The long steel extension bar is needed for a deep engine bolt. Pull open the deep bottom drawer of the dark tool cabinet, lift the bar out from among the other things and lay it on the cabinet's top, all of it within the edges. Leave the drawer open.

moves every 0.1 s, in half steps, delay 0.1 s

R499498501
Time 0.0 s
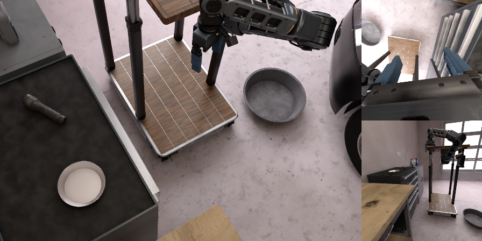C562 R534730428504599488438493422094e614705442

R499502501
R499512501e500516500
R499526501e500532500
R500538503e500542500
R499548504e501546499
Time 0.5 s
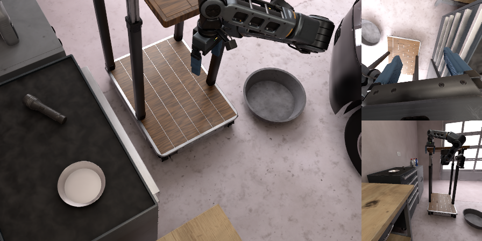C562 R534736428504599488438493422094e614711442

R497548503e501546499
R499542501e501544499
R499538501e500540500
R499536501e500540500
R499536501e500540500
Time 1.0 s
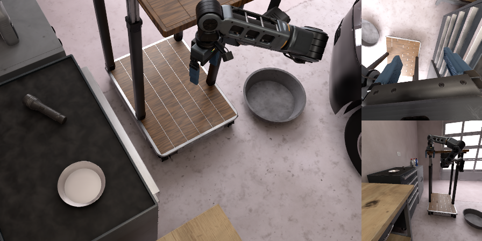C562 R534749428504599488438493422094e614723442

R499534501e500540500
R499538501e500542500
R497534503e500540500
R499524501e497534503
hold
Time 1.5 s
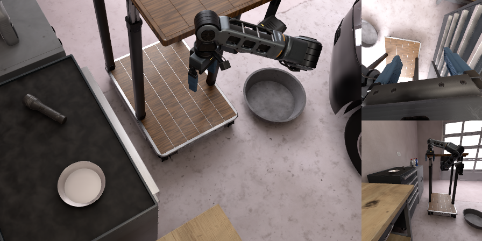C562 R534759428504599488438493422094e614734442

hold
hold
R500500503
hold
R499502501
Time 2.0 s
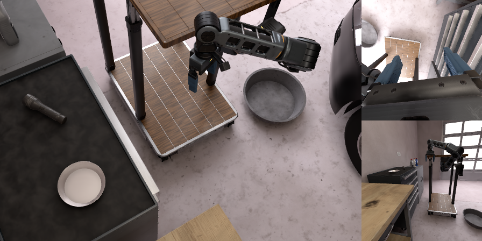C562 R534759428504599488438493422094e614734442

R489524497
R479552490499500501500
R472572486497502503500
R469582483497502503500
R466590483496502504500e495536469
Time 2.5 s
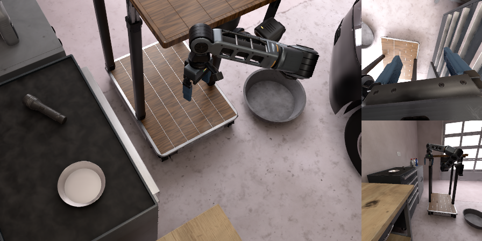C562 R529772426503599487438492422094e613738438

R465594481494502506500e495538469
R465598479496502507500e492546466
R465598479496502507500
R465598479493502507500
R466598477493502507500
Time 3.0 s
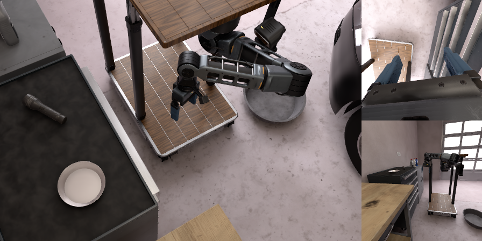C562 R519802419497598482437485424094e610753426

R468598476494502508500e492562469
R468598476493504510496e493564473
R469600477490504510500e492570474
R469600477489504511495e493572479
R469598474490504513500
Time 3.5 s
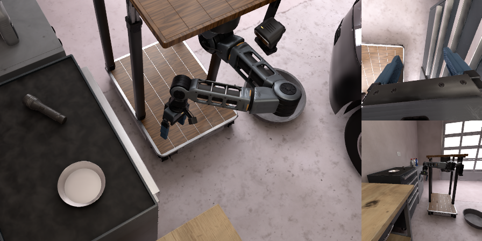C562 R510831413488596476436474427089e607772418

R470598473490504513500
R472600472489504514500
R473598473487506515496
R475598472484506515500e507592510
R476600470483506517497e510592518
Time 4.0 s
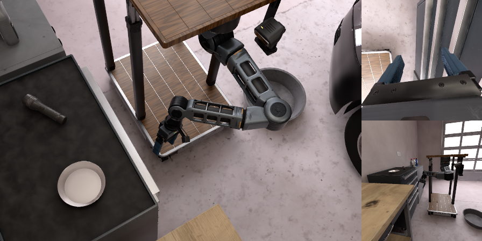C562 R502856406475592469437460433085e606792417

R476600470484506518500
R479598470483508520497
R482598467480508523500
R483598466480508525496
R485596467479510527500
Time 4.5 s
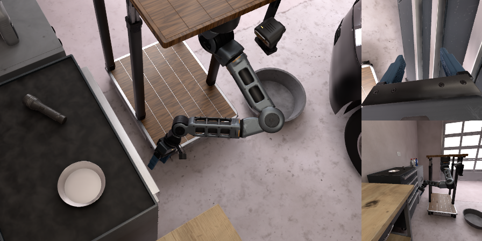C562 R495884398456579458443439445075e610819425

R487594467477510528496
R490588467477510528500
R493580470476510527496
R497574472476510527500
R500568475476510530496
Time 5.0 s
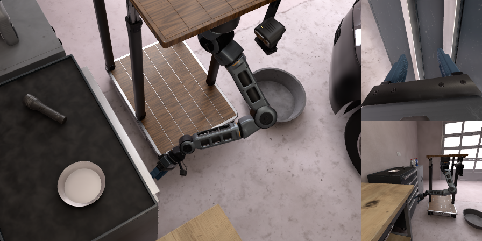C562 R490910389431551449461414467067e611851451

R503562475476510530500
R504556476477510528497
R506548480480508525500
R504538484483506523500
R504528487484506518500
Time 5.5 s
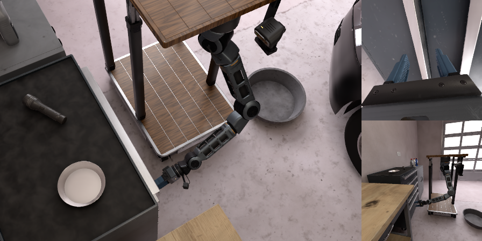C562 R491925383417520448483402488060e597872471

R504522490489506514500
R503512494494502508500
R501502499497500503497
R501498501500500500497
R499496501500500500497
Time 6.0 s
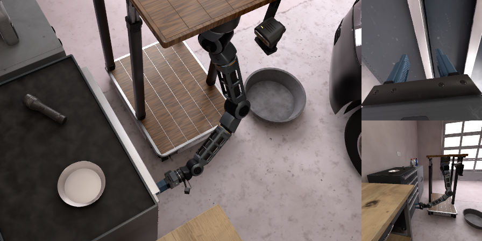C562 R492928381414512450490401494060e591876472

R499496501500500500497
hold
R500498500
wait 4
R499496501
R499494501
hold
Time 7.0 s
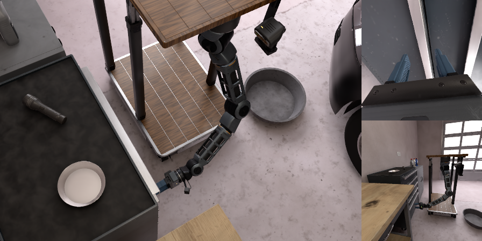C562 R491928381414511450490401494057e591876472

hold
hold
R477498486
R455500471
R445500467
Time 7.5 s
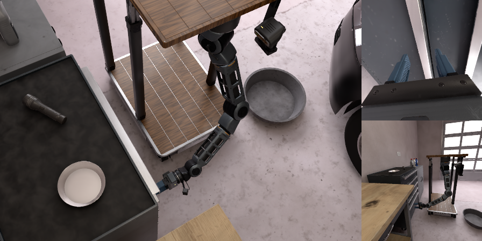C562 R486928378414511450490401494057e586876469

R448500467
R453500473
R462500479
R479500487
hold
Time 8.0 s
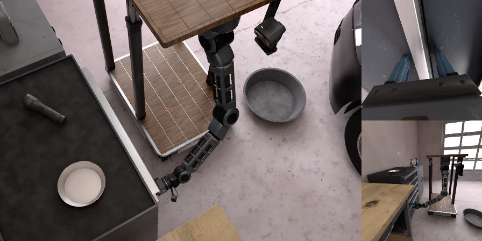C562 R476930372414512450490401494057e577877462

hold
R500496500499498499460
R500496500499500499460
R500496500500500500460
hold
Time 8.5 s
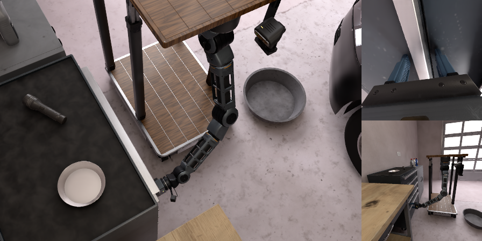C562 R476930372415512449490401494048e576877462

R499496501499500501468
hold
R499496501500500500500
R499494501
R500494503
R510494507
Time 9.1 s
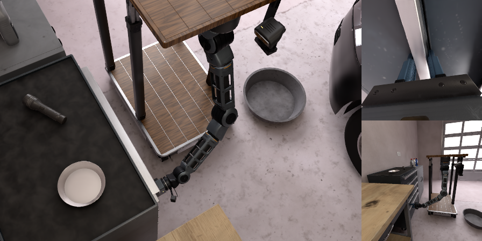C562 R476930372415511449491401494030e575877462

R520494514
R531496523
R542498529
R554498537
R559500540
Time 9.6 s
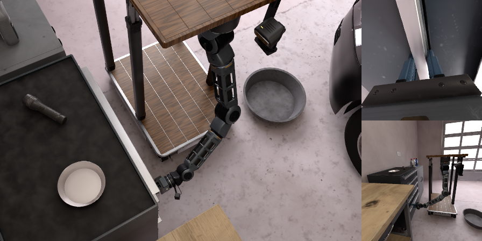C562 R482929375415511449492401493027e581878467

R563500544
R566500547
R568500548
R566502550499504496500
R566502550
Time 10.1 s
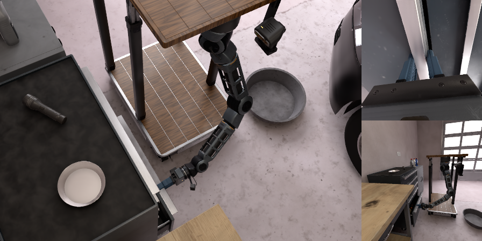C562 R502929388415510448492401494027e599875483

R568502551e559476534
R566502553
R566502553
R566502553
R565502554
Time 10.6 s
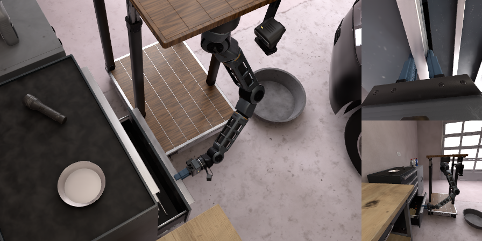C562 R522929399415510448492400494027e612870494

R566502556
R565502554500504494500
R559502551
R553502548
R545500543
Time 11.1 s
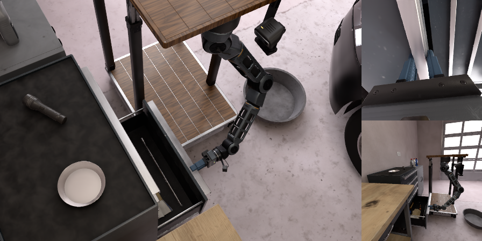C562 R540929410415510448492400494027e619864503

R535500538
R525500531
R515500527
R506500520
hold
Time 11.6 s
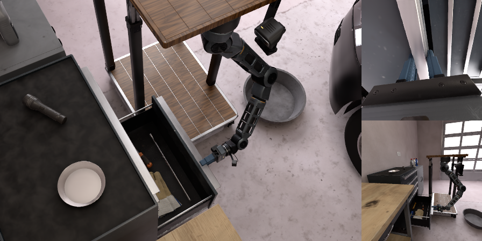C562 R550929416415510448492400494027e623860509

hold
R491500511501504496523
hold
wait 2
R496500507
hold
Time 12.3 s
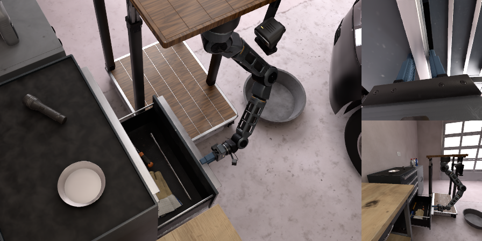C562 R550929418415511449491401494043e624860510

hold
hold
hold
Re489508511
R499498501e476518524
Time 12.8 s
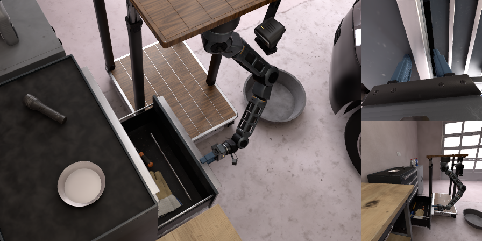C562 R550930418415512449490401494050e623860510

Re469524531
Re467526530
Re466526528
Re462526527
R499498501e459526524
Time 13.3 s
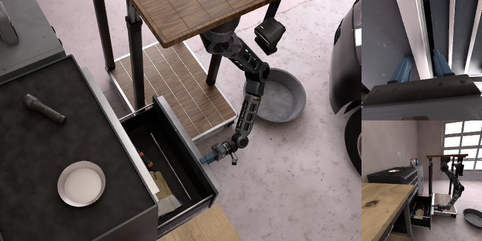C562 R550930418415512449490401494050e614867519

R496498501e456526524
Re453526521
Re453526518
R499498501e450526515
Re446526514
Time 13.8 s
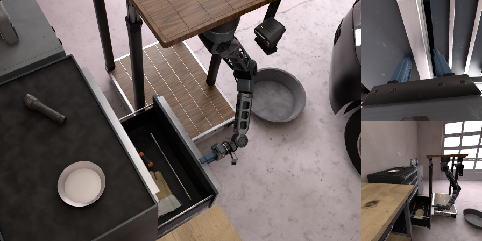C562 R550930418415512449490401494050e601874525

Re445524510
R504498504501500501500e455520508
R525498517e480506511
R544490524500500497500e498496518
R547468516503500492500e517484526
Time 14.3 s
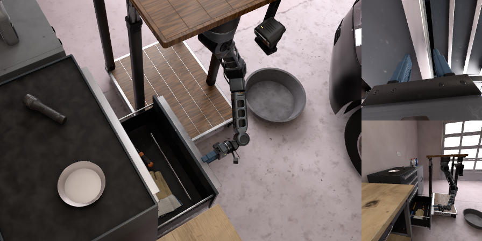C562 R556929421415512449489401494050e592877529

R537446495507498484500e538474527
R517426472510498476500e554466520
R497414458510496470500e564462507
R483416455512494466500e572458493
R473424459513494465497e574458478
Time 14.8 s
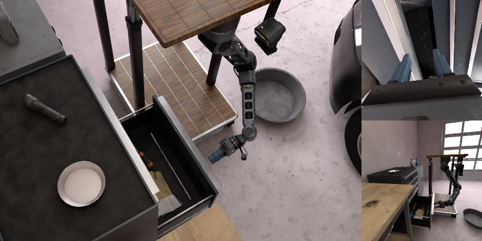C562 R560912415421534449469406485050e603870533

R466434466513496465500e562466464
R455446474512496466500e540484455
R445460481512494466500e512506449
R438474488513494465497e485526445
R432488497513494465500e464540440
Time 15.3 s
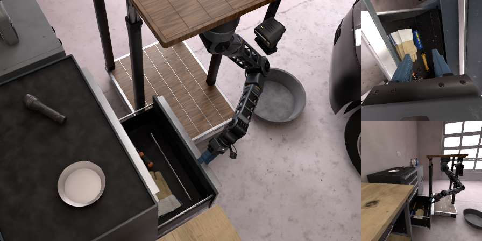C562 R545898408442566453439426472044e615866519

R422502504513494465497
R414516512513494465500
R416520515511494469500
R443516514507496479500
R469512511504498487500
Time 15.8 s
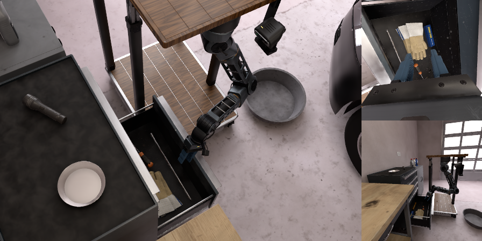C562 R525901411466584458423449462041e600877503

R479510507503498492500
R479510507503500492497
R479510507503500492500
R479510507503498492500
R480512511503498492500e516490462
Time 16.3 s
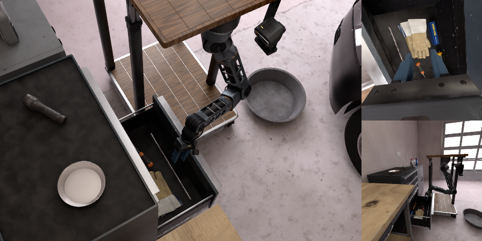C562 R520904413472587460420456460041e596879500

R480510508503500492500e557464421
R477514506503500492500e564450389
R473520507503498489500e547446377
R472524508504498487500e519454386
R470524510504498487500e493468405
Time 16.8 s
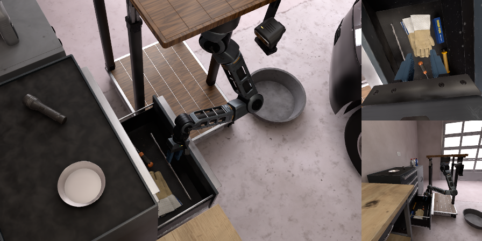C562 R513911416483591463416467457038e606868472

R470530513506498486497e475482423
R467552521507498479500e452492429
R466578528510496473500e428506436
R472594531510496470500e424508443
R483598531511496472500e427496440
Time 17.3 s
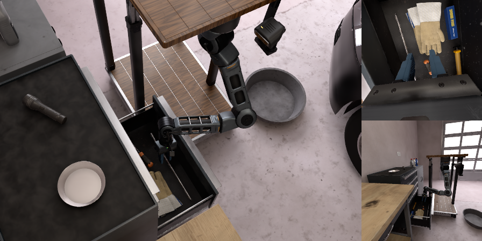C562 R504929422505595471412490453035e591867453

R496600530510496473500e432486437
R504600527509496477500e432482440
R511600526509496480500e434484450
R518598524509498480497e439504481
R524592521506498483500e452522511
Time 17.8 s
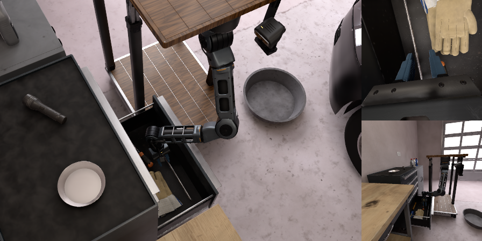C562 R506956430526594479414512450035e575864440

R524584521506498486500
R521566516506498489500
R515546513503498492500
R510522507
hold
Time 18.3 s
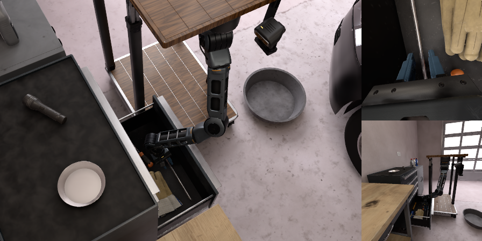C562 R511976434538591483418525449032e564870445

hold
hold
R506520506506500500500
R511542509511498497500
R513548510511498497500
R511544509507498499500
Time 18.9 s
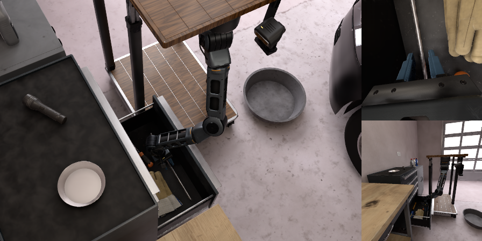C562 R513982435539591489418529450032e560872448

R508536509
R506526506
R506514503
hold
R501502501500500500468
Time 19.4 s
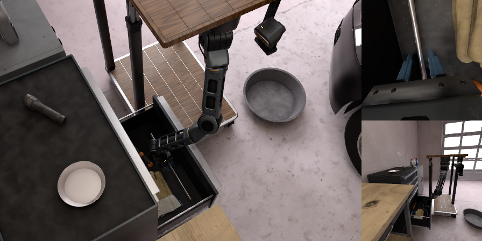C562 R515990437539592491419530450032e558874451

hold
hold
hold
hold
hold
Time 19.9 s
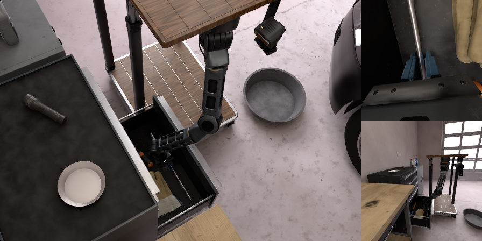C562 R515990437539592491419530450012e558874451

hold
hold
R499488499
R494470497
R487450493
R483434491
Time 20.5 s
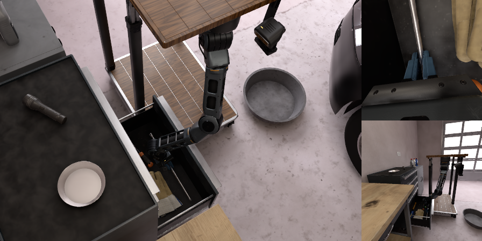C562 R515988436539592490419529450012e559873450

R480418486
R476406484
R473400484
R472398486500500500500
R472398483499500501500e510462456
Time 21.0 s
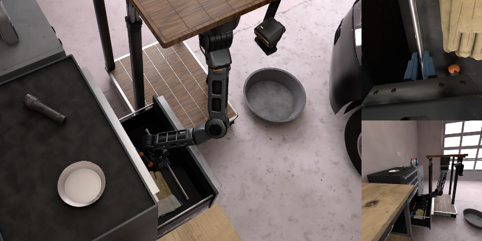C562 R508965433539592490418529450012e565867441

R470398481499500504500e503452446
R470396481497500506500e500442441
R470396484496500507500e498440443
R469398483494500508500e499446453
R470398481494500508500e495436449
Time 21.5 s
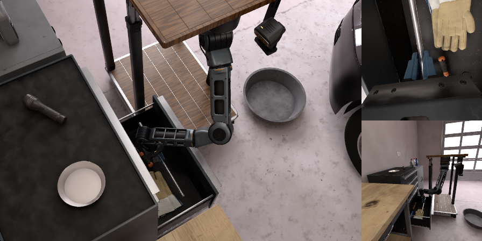C562 R500934427533593487417523449012e566850425

R470400481493500510500e496438453
R472406483493500510500e502456470
R476422487493500510500e502462476
R482440490494500508500e497454472
R489462494e493460476
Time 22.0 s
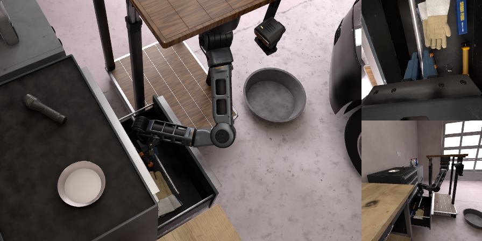C562 R493911423524595481415511448012e566836415

R496482499e496478487
hold
hold
R494472497497500506500
R487444493494500511500
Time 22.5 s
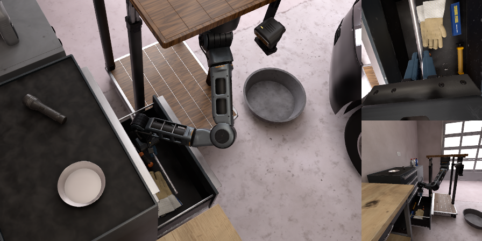C562 R492907422523595481415510448012e566833413

R482418490491500514500
R479404487489500517500
R476398484487500518500
R476394484487500518500
R477394486489500517500
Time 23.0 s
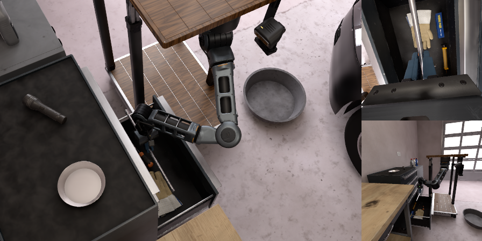C562 R486884418508596472415491448012e569824410

R480394486489500517500e506450483
R479392484489500517500e502418476
R479392487490500515500e503416477
R480392489490500515500e499436487
R480392489491500514500e499448490
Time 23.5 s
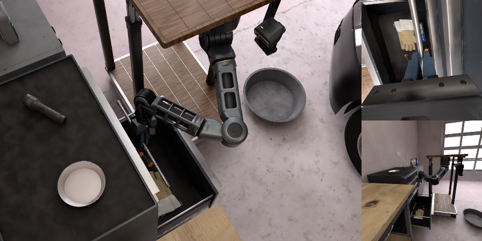C562 R481858414494593463418474449012e570809405

R482392490491500514500e500444492
R483392489491500511500e504412490
R486390489491500511500e503402494
R486390491493500510500
R487390493494500508500e501418504
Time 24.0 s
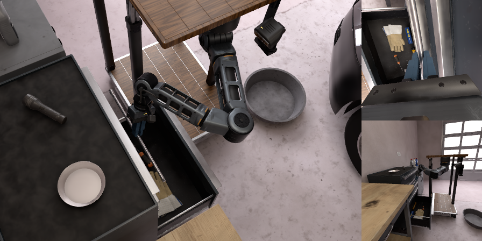C562 R476826411482588456422460452012e570785403

R489392494496500507500e504404510
R489390494496500504500e500414511
R486392491
R479396487
R469400483501498499500
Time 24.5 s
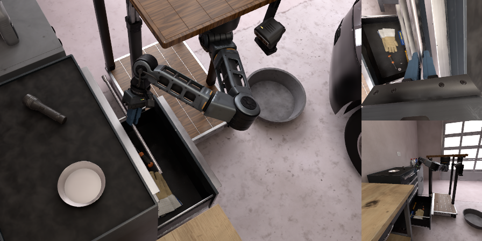C562 R473800408478586454424455453012e569766405

R452412477504498493500
R437428470506500489500
R425450464510500485500
R421474460511500480500e394482509
R424500463510500482500
